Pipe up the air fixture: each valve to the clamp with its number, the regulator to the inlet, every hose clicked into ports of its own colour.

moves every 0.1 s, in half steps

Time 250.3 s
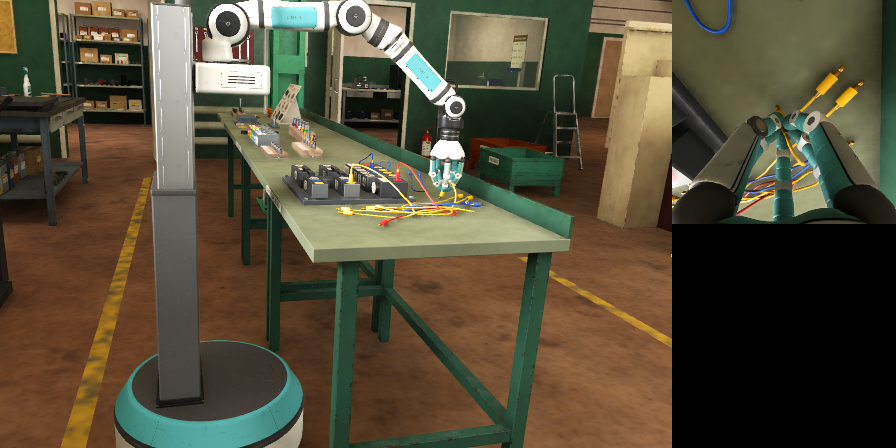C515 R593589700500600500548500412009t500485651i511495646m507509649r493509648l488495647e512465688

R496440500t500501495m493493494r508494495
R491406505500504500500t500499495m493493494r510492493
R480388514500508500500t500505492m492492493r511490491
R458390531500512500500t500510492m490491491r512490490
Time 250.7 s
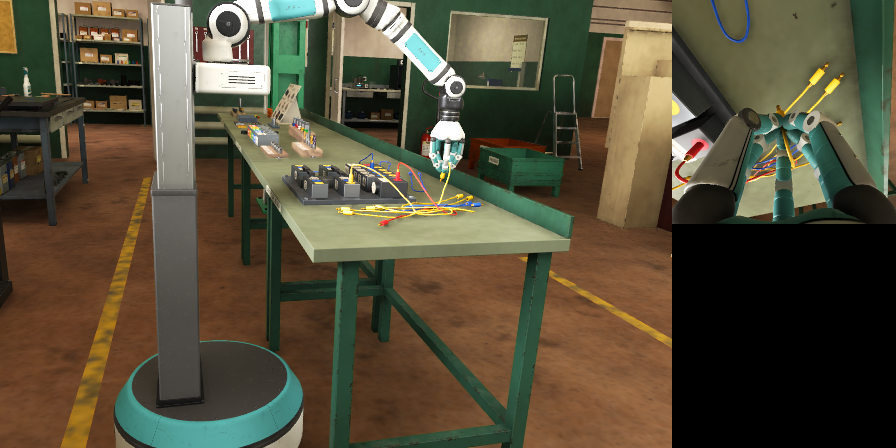C515 R592571701501600500546500411007t500485646i511494646m506507647r494507647l489494647e509449688

R436408551500516500500t500507499m489491491r512490490
R416438567500520502500t500503505m499500501r499501501
R405464578500522502500t500512501m499501501
R400480581500522502500t500513499
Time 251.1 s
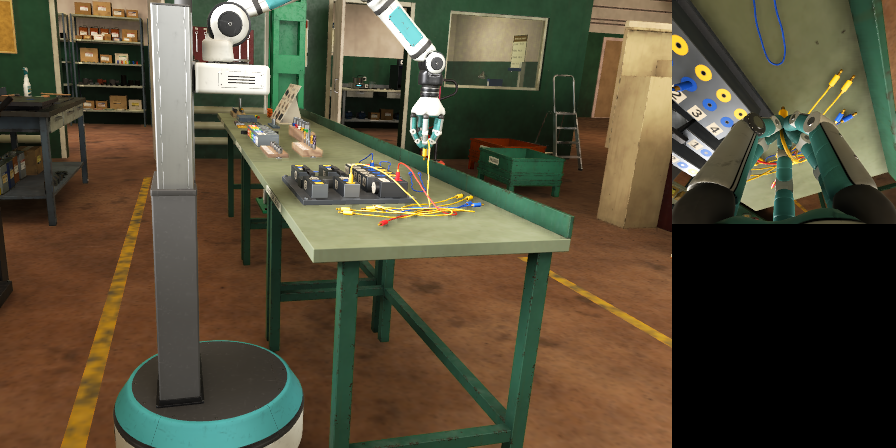C515 R575557715501600500533500405003t500490648i510496645m506507647r495508647l488496647e498429695

R400486581500522500500t500511498i498501499r500498500
R400492581500520500500t500507496m498495497r500495498
R403500577502518502500t500502495m497492495r501491496
R414524567502512502500t500487500m496489493r501488494
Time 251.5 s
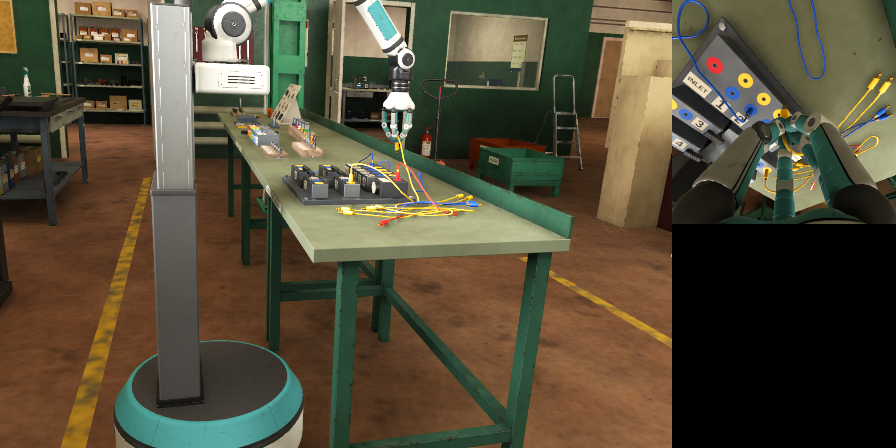C515 R556555732501600499519499402004t500493649i510498645m506510648r495510648l488497647e488420704

R432546553t500487499m497492495r502486492
R460552530500502500500t500498498m499497498r502493496
R485542508t500507497m499500500r502499499
R496522500t500512498m500500501r502502501
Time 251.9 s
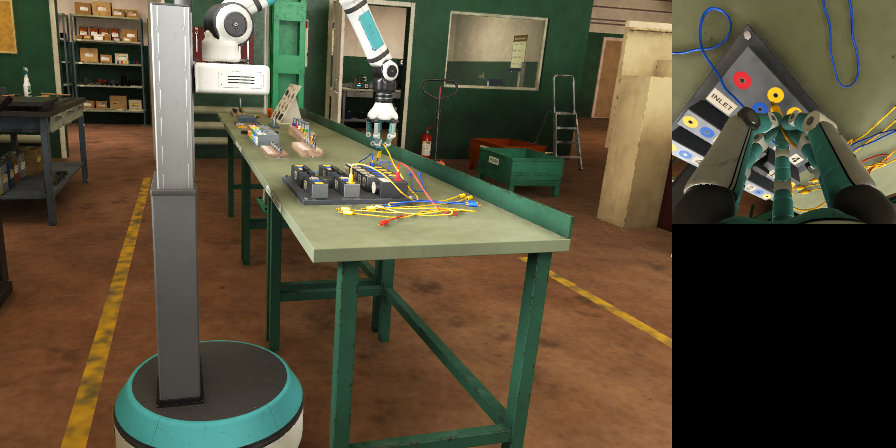C515 R544566742501600499515499401006t500485647i510495645m506507646r494505646l488494647e488423710

Rt500508499
Rt500504499
Rt500502499
Rt500501499r501498499
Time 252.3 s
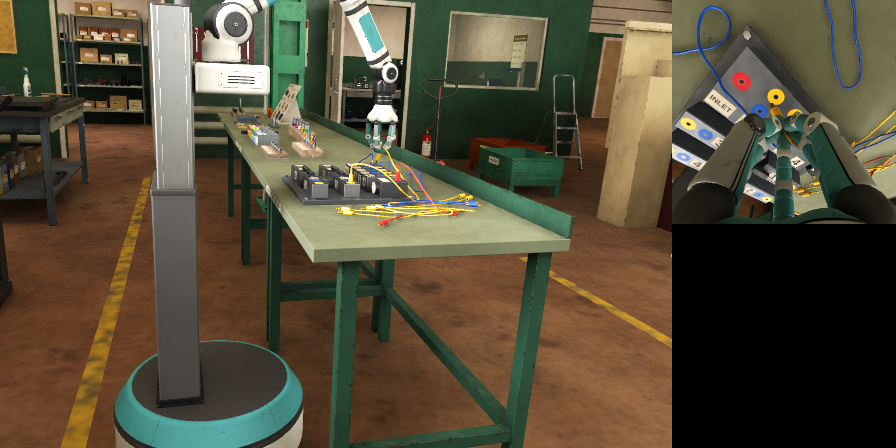C515 R544566742500600499515499401006t500488648i510497645m507509649r494508648l488496647e488424710

Rm498497498
R498498496
hold
hold
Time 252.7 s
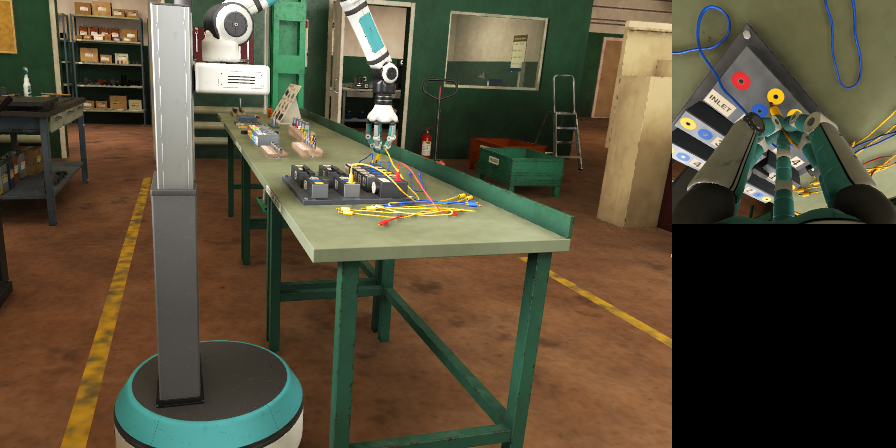C515 R544567741500600500515499401007t500488648i510497645m507509648r494508648l488496647e488424710

hold
hold
R508504501
R516510502
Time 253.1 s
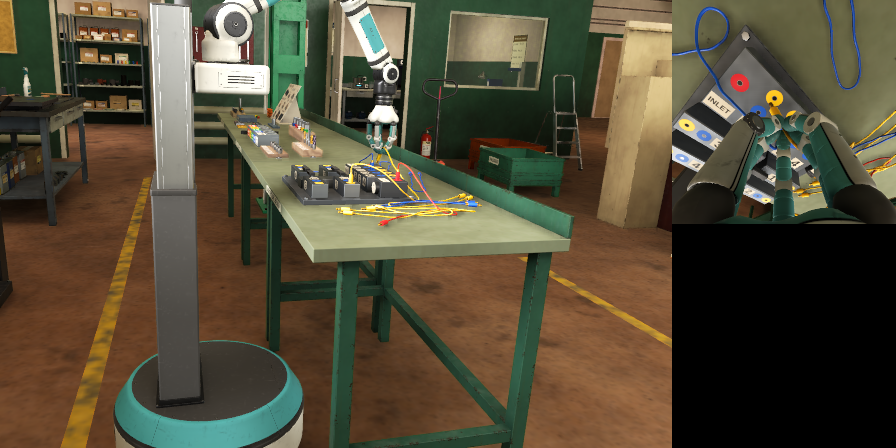C515 R545567742500600500515499401007t500488648i510497645m507509648r494508648l488496647e488425710

R512514499
R500516496
R495512493502500500500
R493510493
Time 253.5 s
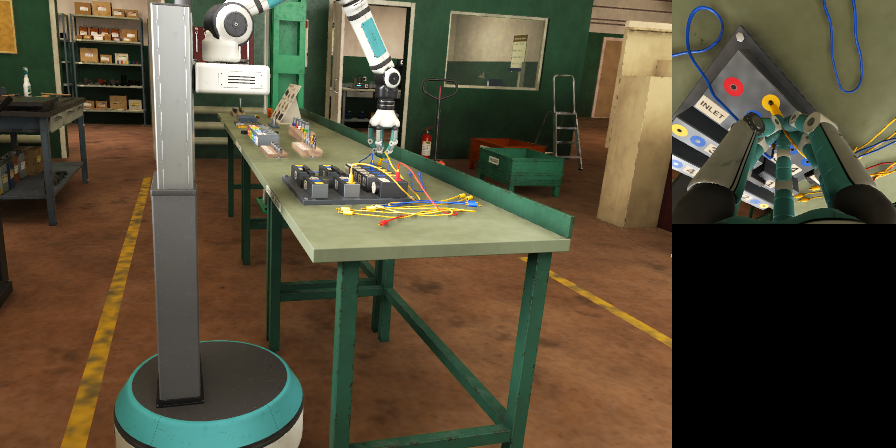C515 R546570742500600500515500401007t500488648i510497645m507509648r494508648l488496647e490427711

R495508493
R496508496
R496508496
R496508496t500502499
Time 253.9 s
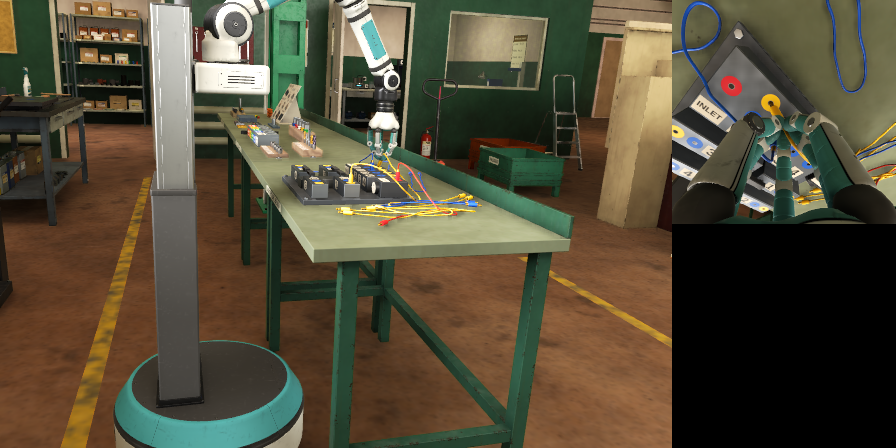C515 R545573741500600500515500401006t500489647i510497645m507510648r494508648l488496647e491428711

R496504500t500503499
R495500506t500504498
R495498507t500505498
R493496507
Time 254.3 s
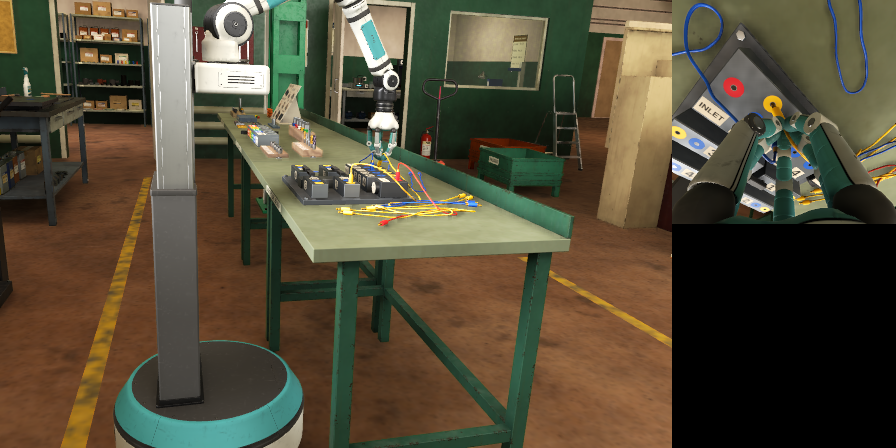C515 R545572742500600500515500401006t500490647i510498645m506510648r494509648l488497647e491428711

R493496509
R493498509t500502499
R495498507t500501500m498496498
R495500507t500501500m497494497
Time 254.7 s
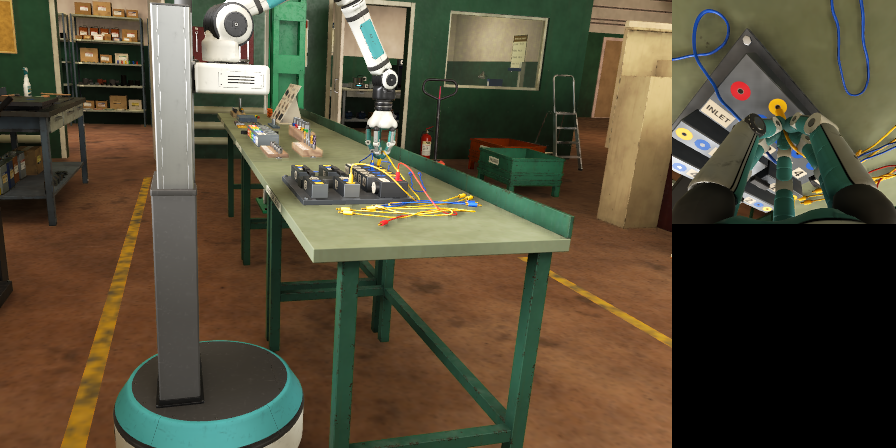C515 R544572744500600500515500401005t500490647i510499645m506509648r494509648l488497647e490428712

R495500507t500500499m496492496
R493500507t500500499m495491495
R493500507t500501499m495491495
R493502505m495491495
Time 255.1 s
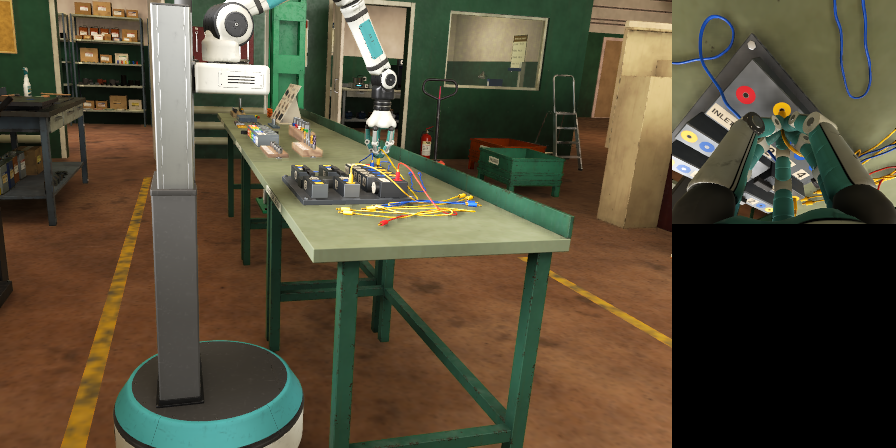C515 R543572746500600500515500401004t500488647i509496645m505506647r493507648l489496646e489428713

R496506502t500503499
R498510500t500505499m496492495
Rt500504499m499497498
R496506498t500502499m499499498
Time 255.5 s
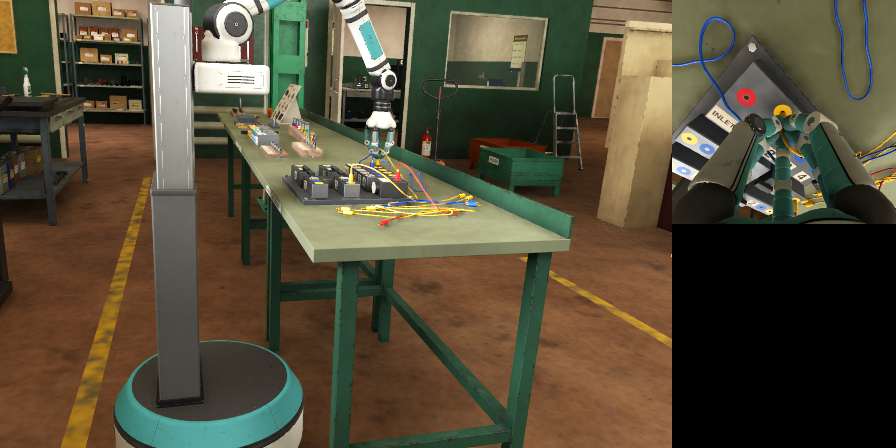C515 R543572747500600500515500401004t500489648i510496645m505507647r492508648l489496646e490429714

Rt500503498
Rt500503497m500498499r504498498
Rt500504497r506497496
R496510498m500497499r507496495
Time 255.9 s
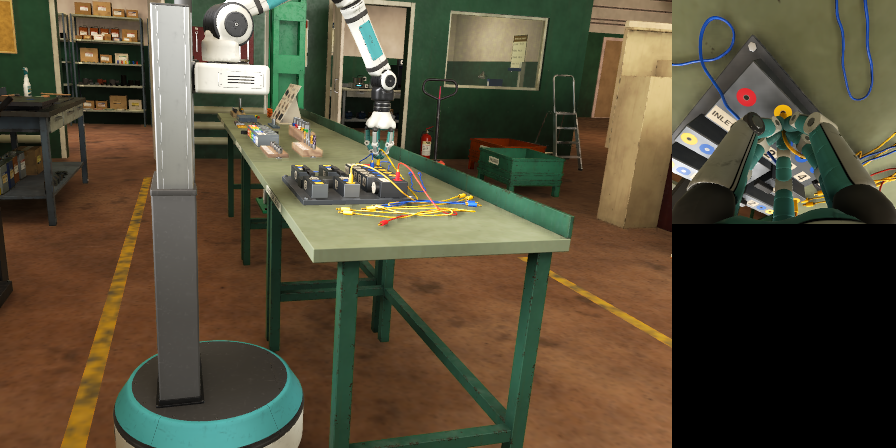C515 R543573747500600500515500401004t500490646i510497645m506508647r494508647l490497646e490429714

R496516498t500504498m499496499r508495494
R496522498
R496522498t500500501m498498499r500497500
R494524495t500500502m496497499r500496500
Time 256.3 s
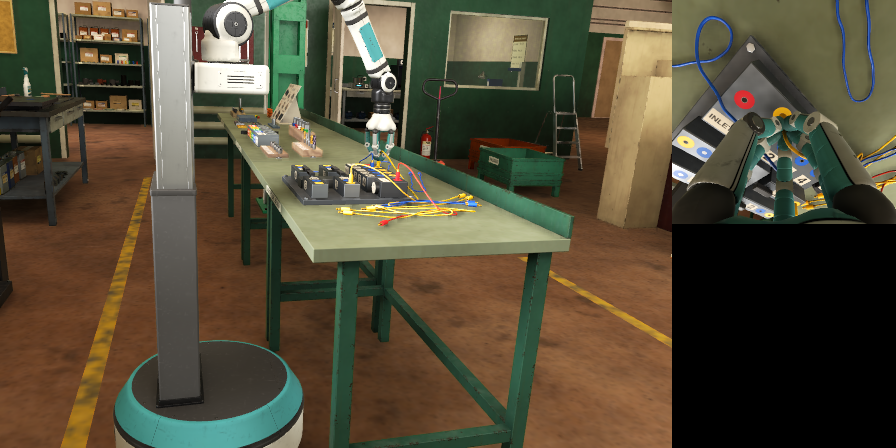C515 R543574747501600500515500401004t500490646i510496645m506507647r495508646l490497646e490430714

R494526495t500500503m495497498r500494500
R494526495m495496497r501493499
Rt500501501m495495497r503493498
R496514496t500502499m495495496r504492496
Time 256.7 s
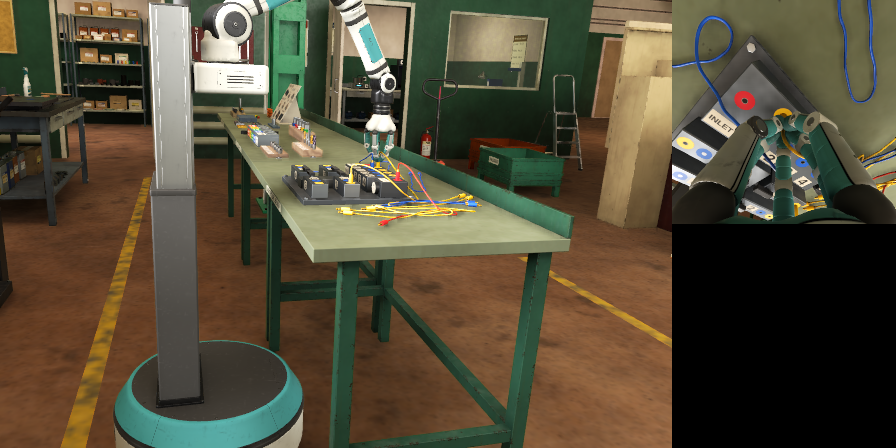C515 R543575747501600501515501401003t500489649i510496645m505507647r494507649l489496646e491431715

R496508496t500501497m500499499r502499497
R496508496t500501495m500498498r500503499
Rt500501494m501497498r499505500
Rt500503493m500496497r501502498
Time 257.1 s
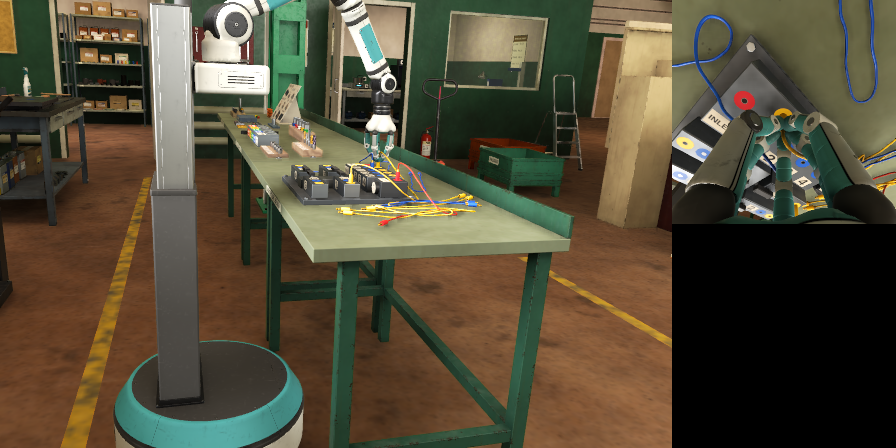C515 R543575747500600500515500401006t500488645i510496645m505507646r493510648l490496646e491431714

Rt500505495r503500497
Rt500497498i507498500m507508501r495509501l495498500
Rt500486497i510497500m507508501r494508501l491497500
Rm506508500r494507502l490497500
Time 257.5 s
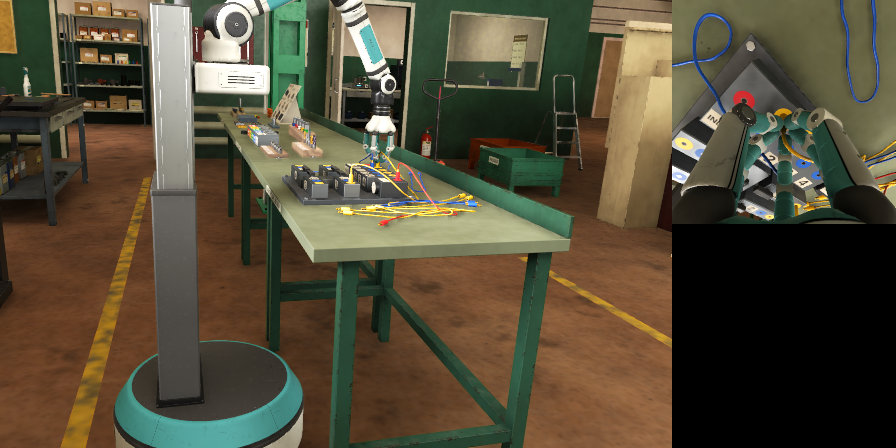C515 R543576747500600500515500401020t500482641i515495644m511512646r490516647l485494646e491431715

Rt500482500i508497501m505509500
Rt500484505i501500501m504507500r497502500l500500501
Rt500489506i497501501m502505501r498502499l503502501
Ri496502501
